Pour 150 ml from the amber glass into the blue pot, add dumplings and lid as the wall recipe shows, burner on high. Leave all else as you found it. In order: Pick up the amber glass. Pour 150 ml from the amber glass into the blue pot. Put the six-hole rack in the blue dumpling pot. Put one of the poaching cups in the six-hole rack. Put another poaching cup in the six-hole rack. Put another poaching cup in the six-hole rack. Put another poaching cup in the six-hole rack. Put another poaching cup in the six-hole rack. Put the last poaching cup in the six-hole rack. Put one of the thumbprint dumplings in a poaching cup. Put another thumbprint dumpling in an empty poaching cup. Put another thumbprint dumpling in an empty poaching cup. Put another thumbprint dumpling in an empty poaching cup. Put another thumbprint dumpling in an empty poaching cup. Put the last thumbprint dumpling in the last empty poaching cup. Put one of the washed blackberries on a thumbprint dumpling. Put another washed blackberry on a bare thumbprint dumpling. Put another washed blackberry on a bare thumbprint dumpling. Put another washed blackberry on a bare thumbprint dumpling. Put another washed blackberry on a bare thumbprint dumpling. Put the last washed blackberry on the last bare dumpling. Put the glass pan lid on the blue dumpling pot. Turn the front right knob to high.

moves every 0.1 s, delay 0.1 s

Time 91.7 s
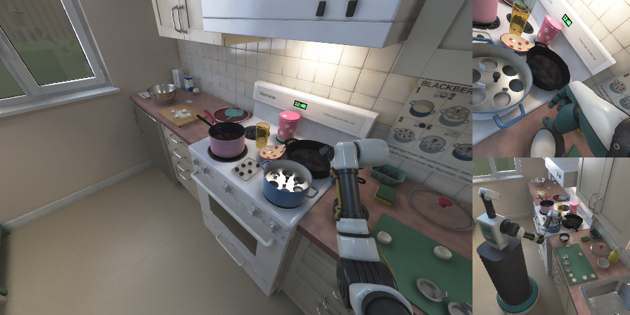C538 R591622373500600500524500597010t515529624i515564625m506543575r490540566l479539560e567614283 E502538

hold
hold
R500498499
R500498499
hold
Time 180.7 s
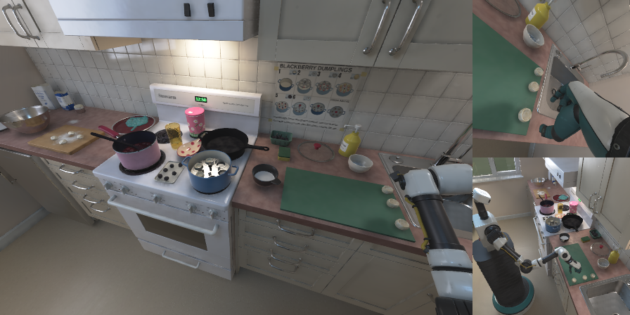C538 R655631346521597486553500585035t515513624i515581625m506544574r490540566l478539560e601605262 E502538

R501548498
R499541499
R499531499
R499522499
R499511499
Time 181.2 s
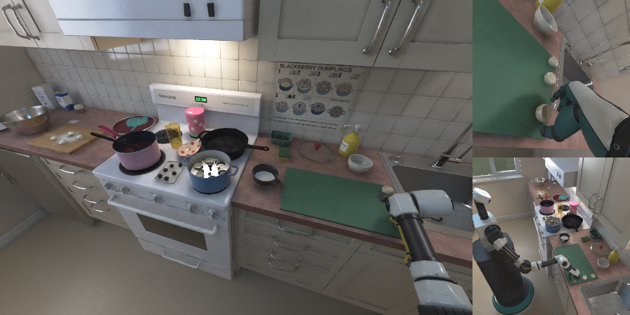C538 R656652346521597486554501584035t515513624i515581625m506544574r490540566l478539560e596611261 E502538

hold
hold
Rt500507501i500494501
Rt500513501i500488501
Ri500488500
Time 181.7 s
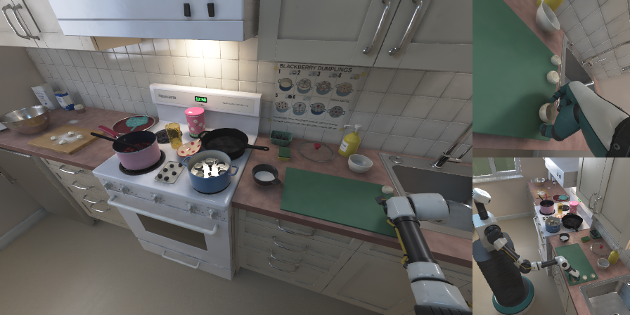C538 R656655346521597486553500584030t515516624i515578625m506544574r490540566l478539560e595612261 E502538

Rt500505499i500495499m500500499r500500499l501500499
Rt500505498i500494498m501500497r500500497l501500497
Rt500507498i500493499
Rm500500497r500500497l501500497
Rm500500497r500500497
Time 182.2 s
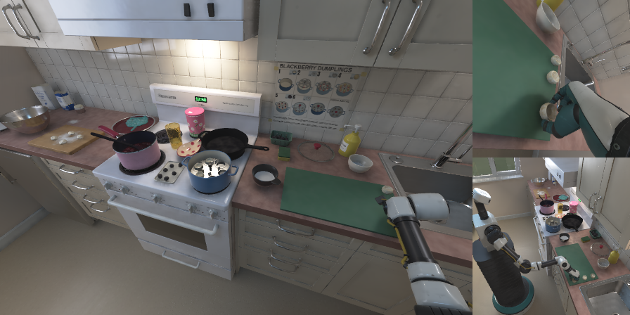C538 R656655346521597486553500584020t515523624i515571625m507544571r490540563l479539557e595612261 E502538

Ri501494499m500500497l500501498
Rm500500497r500501498
hold
Ri501495499m500500498r500501499l500501499
R498491499
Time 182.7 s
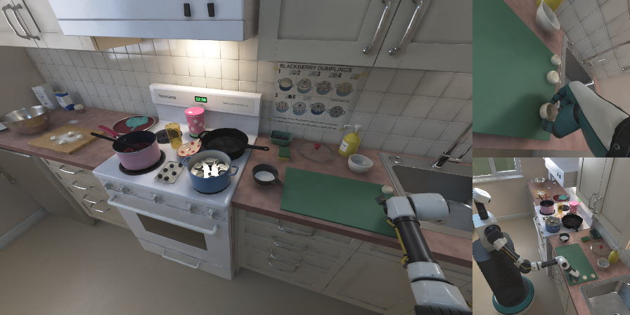C538 R656655346522597486553500584019t515524624i515570625m506544567r490541560l479540555e595612261 E502538

R498478499
R499463499
R499450499
R497443499500499500500
R493442500500498500500
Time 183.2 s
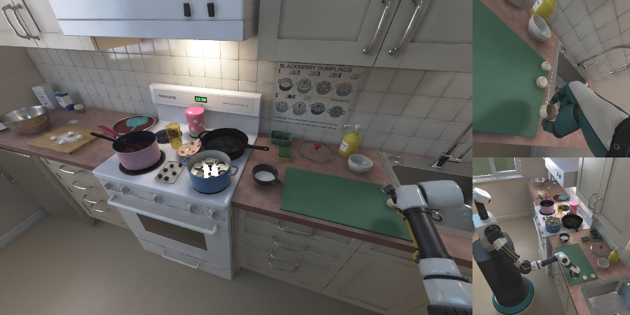C538 R656639346522597486553500585018t515524624i515570625m506544566r490541560l478541554e598609260 E502538

R480452503500493500500
R462470506500485500500
R455486507500482500500
R459494506500484500500
R472498504500489500500
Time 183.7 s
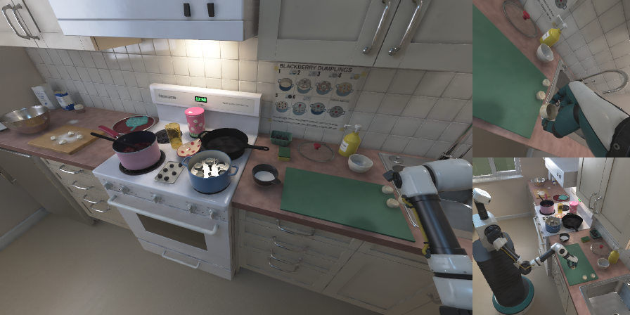C538 R641623349525596491535499594018t515525624i515570625m506544566r490541560l478541554e601606259 E502538

hold
R497499500
hold
hold
hold
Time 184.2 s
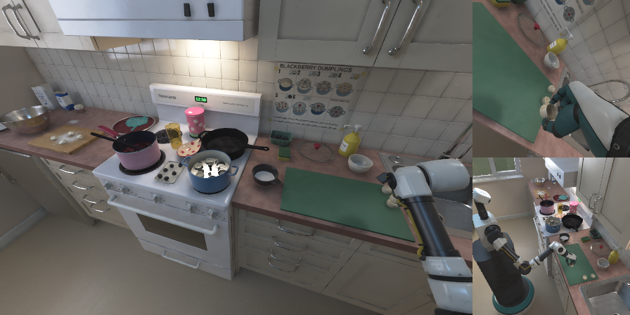C538 R636623350525597493529500596017t515525624i515570625m506544566r490541560l478541554e600608259 E502538

B501501506
B503504516
B505507527
B507509538
B509512549
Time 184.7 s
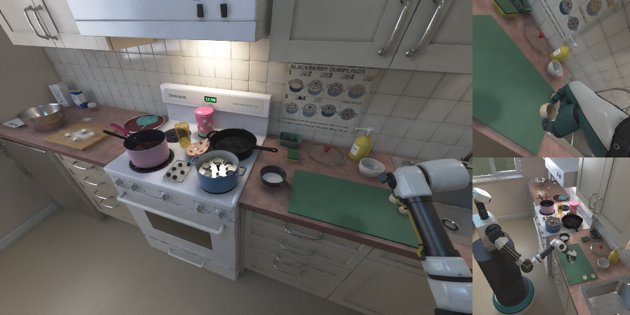C538 R636623350525597493529499596017t515525624i515570625m506544566r490541560l478541554e600608258 E502538

B510514556
B511516563
B512518570
B513519574
B513519576
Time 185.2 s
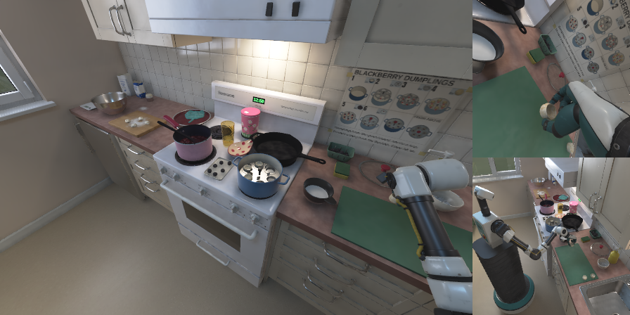C538 R636623350525597493529500596017t515525624i515570625m506544566r490541560l478541554e599608259 E502538

B513519577
B513519575
Rt501504499r500501499 B513518573
B512517569
B511516563
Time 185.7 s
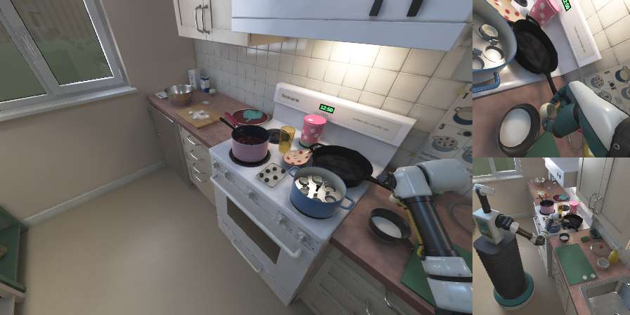C538 R636623349525597493529500596017t515525624i515570625m506544566r490541560l478541554e600608258 E502538

B510514555
B508511545
B506509537
B504506525
B503503514
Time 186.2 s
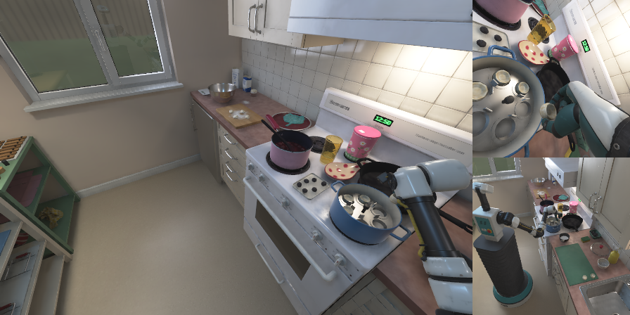C539 R637623349525596493529500596017t516525624i515570625m506544566r490542559l478541554e602608256 E502538

hold
hold
hold
hold
hold
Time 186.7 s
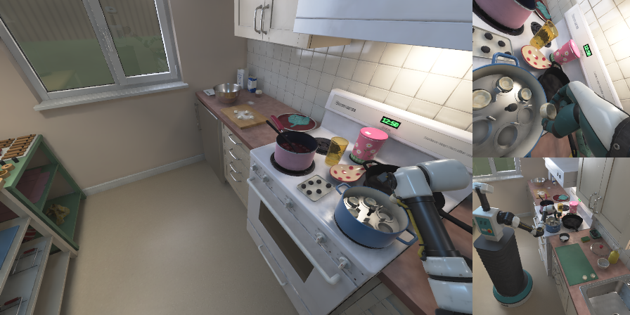C538 R636623350525597493529500596017t516525624i515570625m506544566r490542559l478541554e600608259 E502538

hold
hold
hold
R499509497
R499520496500501500500
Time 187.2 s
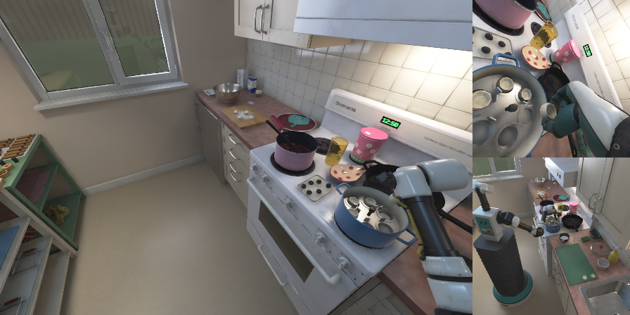C538 R636623350525597493529499596017t516525624i515570625m506544566r490542559l478541554e600608259 E502538

R499529496
R498530497500501500500
R498525498
R499518499
R499515500500500500500
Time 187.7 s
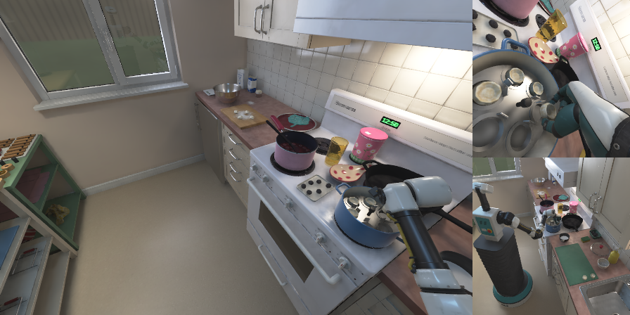C538 R636637348525597492530500595017t516525624i515570625m506544566r490542559l478541554e597613255 E502538

R498514499t500503500i500496499
R499507499t500501500i500499500
R499501499t500499500i500501500
Rt500497500i500504500
Rt500495500i500505500
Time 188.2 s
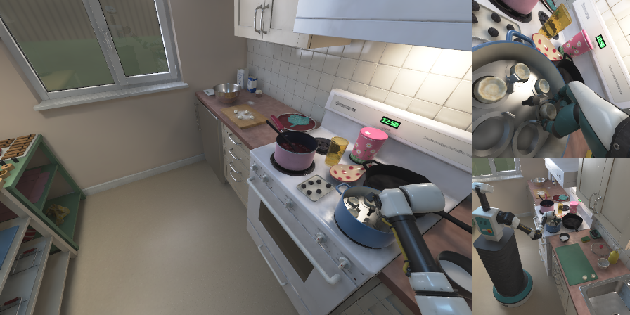C538 R636643348525597492530500595019t515523624i515571625m506544566r490542559l478541554e596615254 E502538

Rt500494500i500506500m500500504r500499503l500499502
Rt500495500m500500506r500498503l501498503
Rm500500506r500498504
Rm500500504r500499503l501499503
Rl500500502
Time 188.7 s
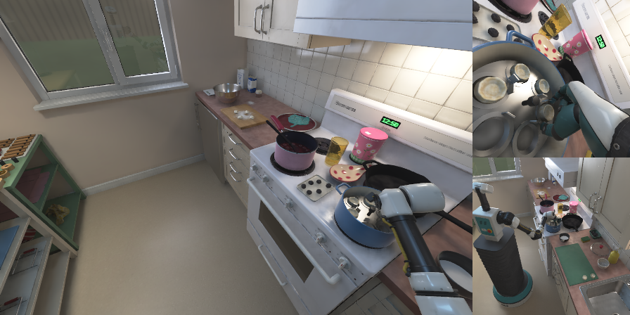C538 R636643348525597492530500595029t515517624i515577625m506544572r490540563l479539557e596615254 E502538

Rr500500502
Rt500499500m500500501l500500501
hold
Rr500501501l500500501
R499491499
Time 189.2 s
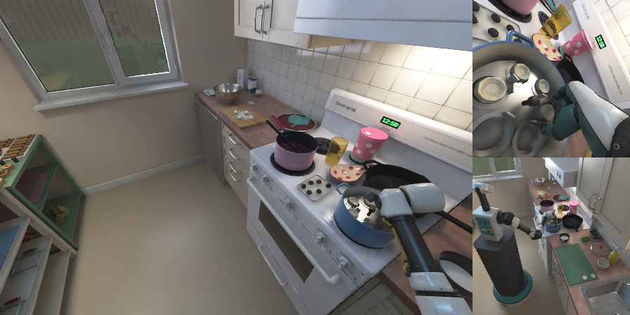C538 R636643348525597492530500595030t515516624i515577625m506544574r490540565l479539559e596615254 E502538

R499478499
R502463500500499501500
R506453501501497504500
R515456503501492509500t500496500i500504500
R527473505502485514500
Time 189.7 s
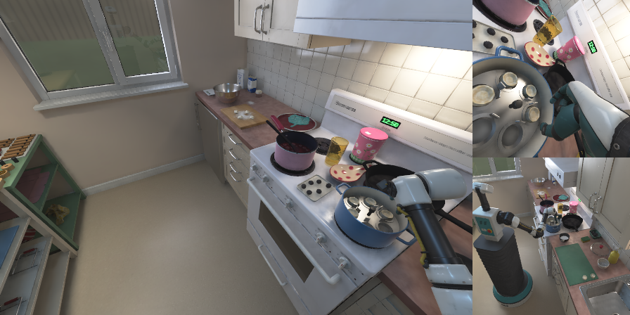C538 R638627349521598494527500596030t515516624i515578625m506544574r490540566l479539560e601609256 E502538

R532488505503484516500
R528495504503486514500
R517497503502491510500
R506497502
R499498500501499501500
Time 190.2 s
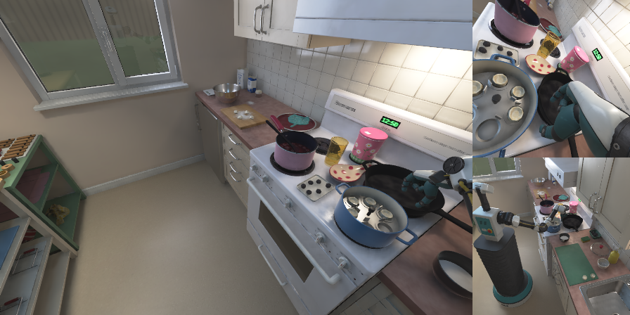C538 R649623352501600499506501600035t515512624i515581625m506544574r490540566l479539560e609594261 E502538

R498498499
hold
hold
B498498498
B495495494
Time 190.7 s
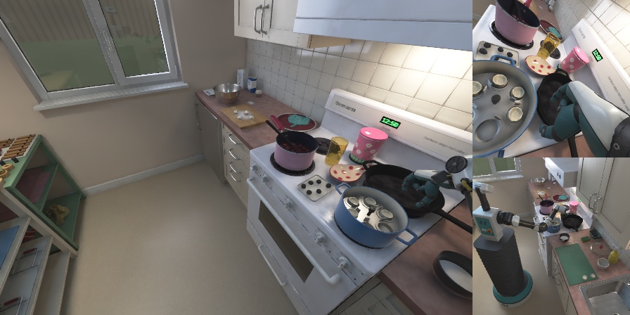C538 R650623352500600500505500600035t515512624i515581625m506544574r490540566l479539560e610593262 E502538

B492492490
B489489487
B485486483
B482483479
B479481475
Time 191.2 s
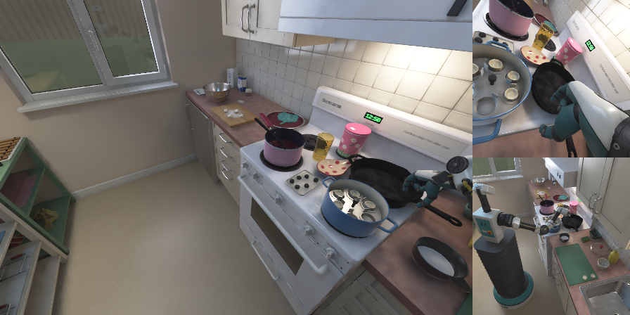C539 R651623351500600500505500600035t515512624i515581625m506544574r490540566l479539560e609593262 E502538

B476478472
B474476470
B472474468
B471473466
B469472465
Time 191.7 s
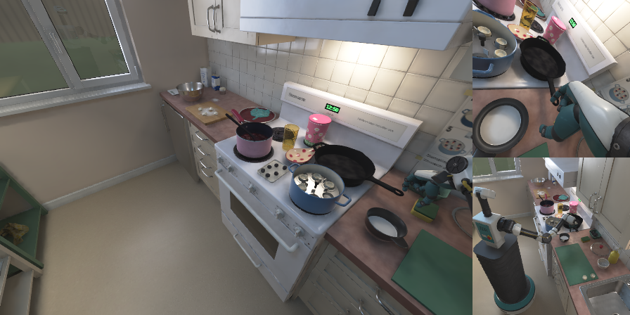C538 R650623351500600500505500600035t515512624i515581625m506544574r490540566l479539560e608593264 E502538

B469472464
B468471463
B468471463
B469472464
B470472465
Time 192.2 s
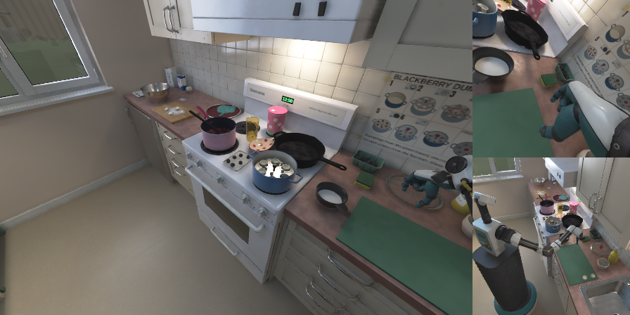C538 R650623352499600500505500600035t515512624i515581625m506544574r490540566l479539560e607593265 E502538

B470472465
B471474467
B473476469
B476477472
B479480475
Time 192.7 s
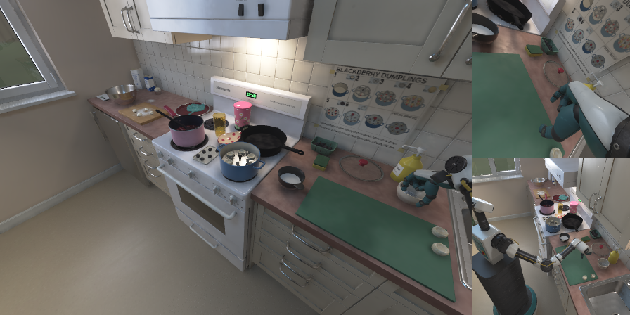C538 R650623352499600500505500600035t515512624i515581625m506544574r490540566l479539560e607593265 E502538

B481482478
B484485481
B487488485
B490491489
B494494493
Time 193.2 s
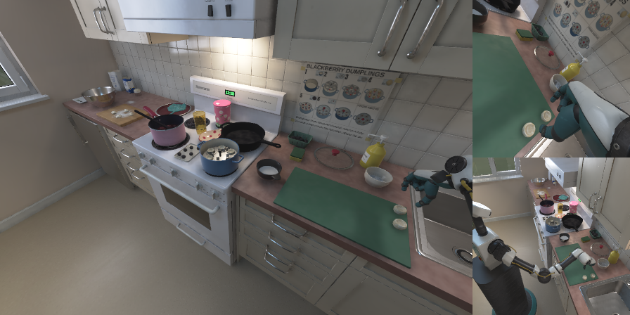C538 R650623352500600500505500600035t515512624i515581625m506544574r490540566l479539560e608593263 E502538

B498497496
hold
hold
hold
hold
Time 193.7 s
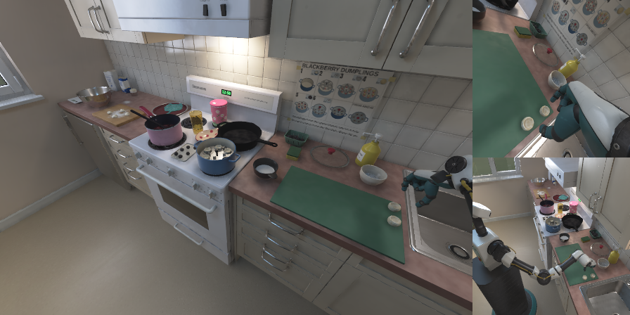C538 R650623352500600500505500600035t515512624i515581625m506544574r490540566l479539560e610593261 E502538

hold
R500512496
R500527494
R500542493
R501549493
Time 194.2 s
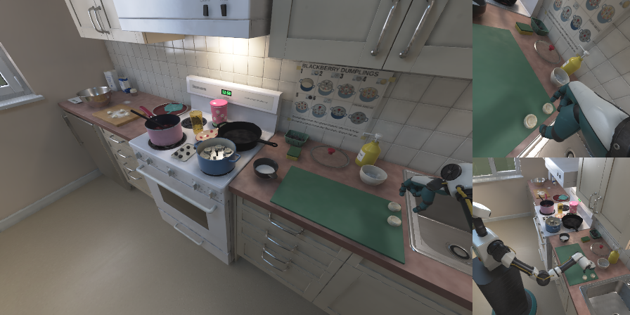C538 R650631351499600500505500600035t515512624i515581625m506544574r490540566l479539560e609595260 E502538

R500549495500499499500
R499541497
R499532499
R498523499
R498511499
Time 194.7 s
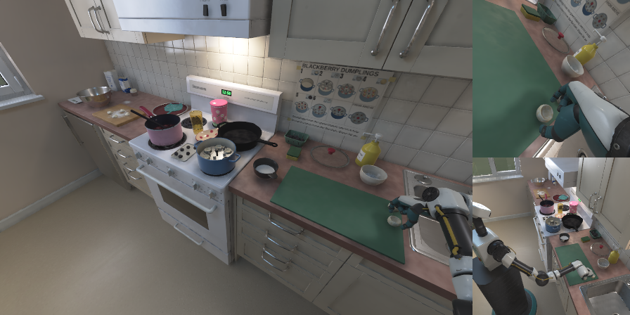C538 R651653349500600500504500600035t515512624i515581625m506544574r490540566l479539560e605602260 E502538

hold
hold
Rt500507500i500494500
Rt500513500i500488500
Ri500488500
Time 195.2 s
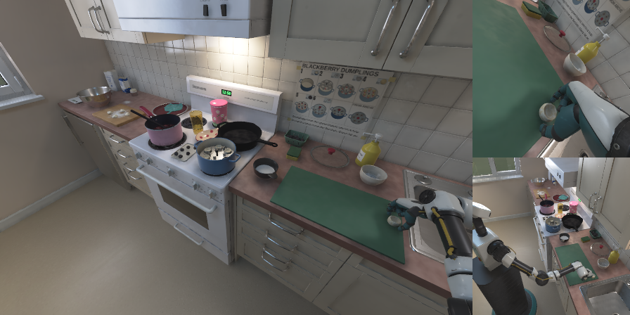C538 R651655349500600500504500600034t515513624i515580625m506544574r490540566l479539560e604602261 E502538

Rt500503500i500497500m500500499r500500499l500500499
Rt500503499i500497499m500500497r500500497l501501498
Rt500506499i500495499l501500497
Rm500500497r500500497l501500497
Rm500500497r500500497
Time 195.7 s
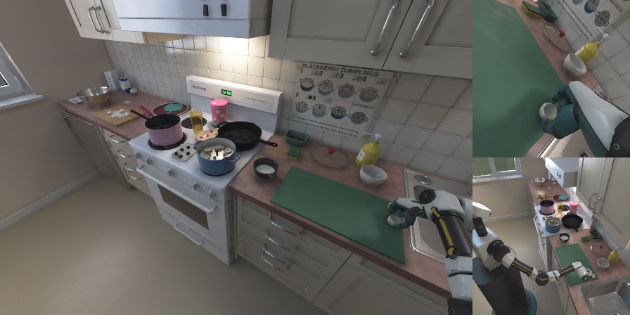C538 R651655349500600500504500600021t515522624i515572625m507544571r491540563l479539557e604602261 E502538

Ri501495499m500500497l500501498
Ri501494499m500500497r499501498
Rm500500497l500501499
hold
R498491499
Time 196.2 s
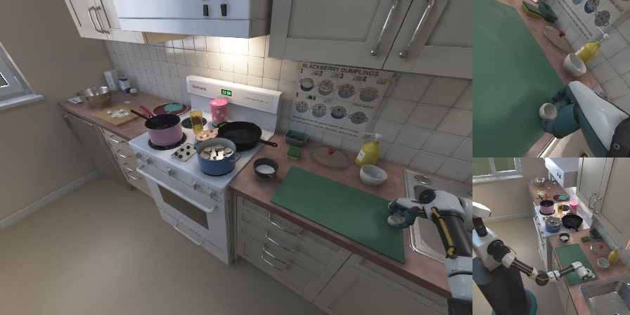C538 R651655349500600500504500600020t515523624i515571625m507544567r490541560l479540555e604602261 E502538

R499478499
R499462499
R499449498
R496442499500499500500
R492442501500497500500
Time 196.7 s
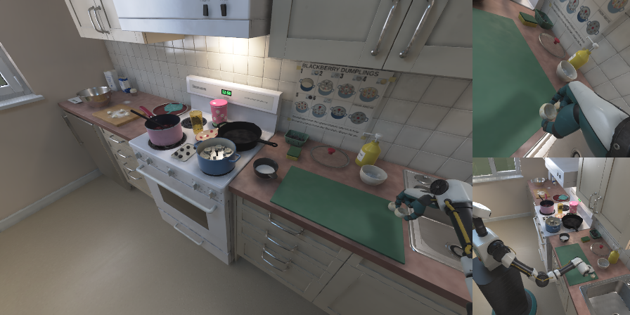C538 R651639349501600500504500600019t515523624i515570625m507544566r490541560l479540554e607599258 E502538

R479453505500491501500
R462470511500483501500
R450487514500478500500
R444495517500475500500
R444497517500474500500
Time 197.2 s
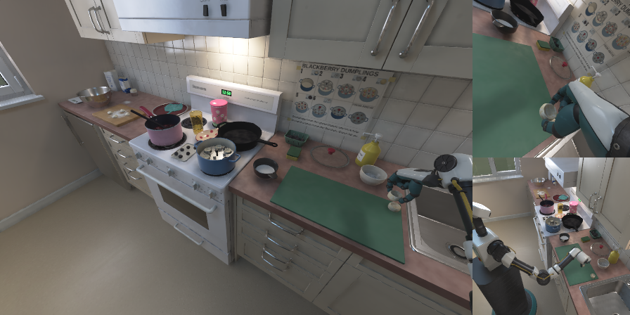C538 R635623354501600500478500598019t515523624i515570625m507544566r490541560l479540554e608596261 E502538

R443498517500473501500t501505500i500497500r500501499l500500499
R444498516500474501500
R445498516500475500500
R451498514500477500500t501506499i501494499
R459498511500481500500
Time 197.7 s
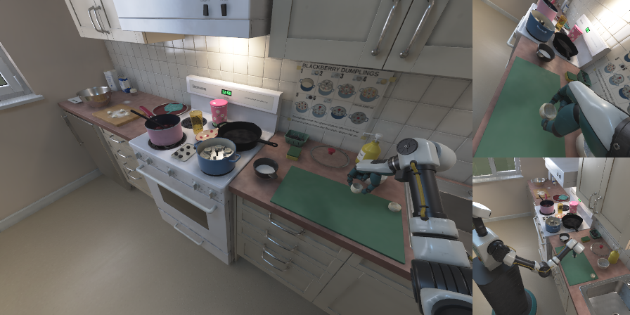C538 R606623363500600500436500577018t515524624i515571625m507544566r490542559l478540554e596600276 E502538

R474498506500488500500
R488498502
R497498499
hold
hold
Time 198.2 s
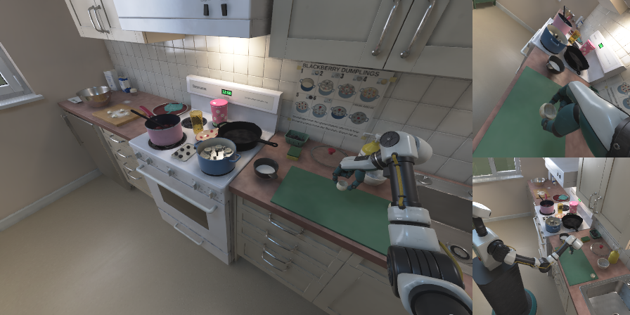C538 R598623366500600500426500567018t515524624i515570625m507544566r490542559l478540554e588600283 E502538

B500500501
B504504508
B510510520
B516517534
B521524547
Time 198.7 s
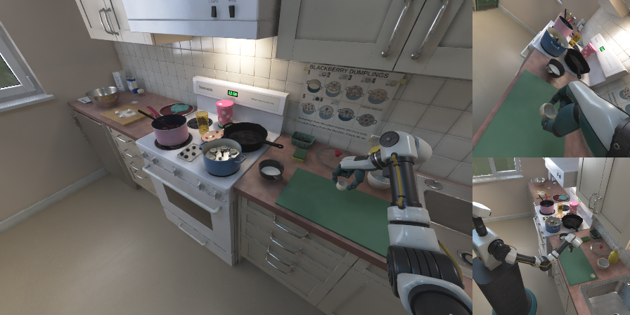C538 R597623367500600501426499567018t515524624i515570625m507544566r490542559l478540554e588600282 E502538

B526529557
B530533565
B531536570
B531537571
B531536569
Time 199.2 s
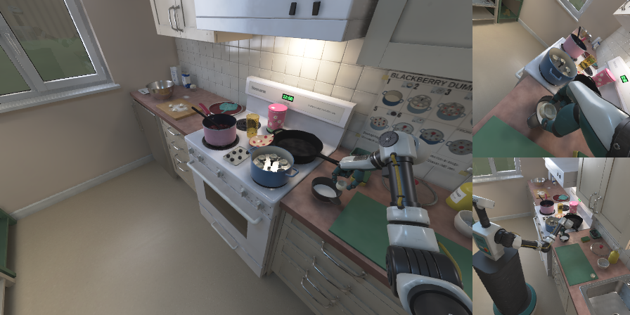C539 R597623366500600500426500567018t515524624i515570625m507544566r490542559l478540554e591600278 E502538

B528532564
B525528557
B521523546
B515517533
B509510520
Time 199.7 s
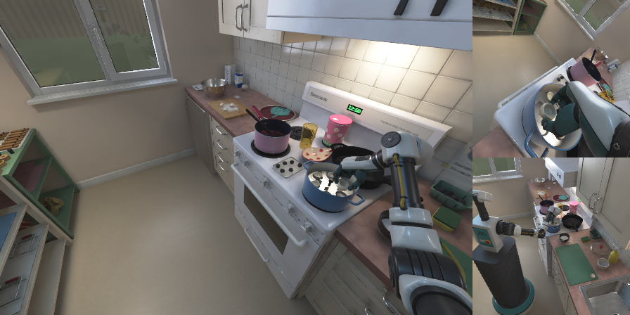C539 R598623365500600500426500567018t515525624i515570625m507544566r490542559l478540554e591600279 E502538

hold
hold
hold
hold
hold
